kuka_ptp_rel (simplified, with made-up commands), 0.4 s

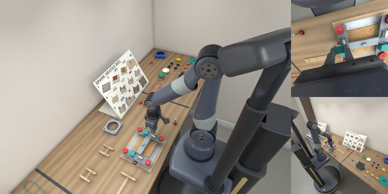R joints -7 10 124 0 45 3, 312 32 918, 1 -1 -100, -9 100 -1, 29. Torso joints 480. Base. Camera 13 554 1753, 39 -60 -70, -87 -49 -6

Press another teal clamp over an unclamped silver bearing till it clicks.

PTP_REL {A1 -2.58, A2 2.05, A3 1.16, A4 -0.03, A5 -3.22, A6 5.85}
GRIP(0.4)
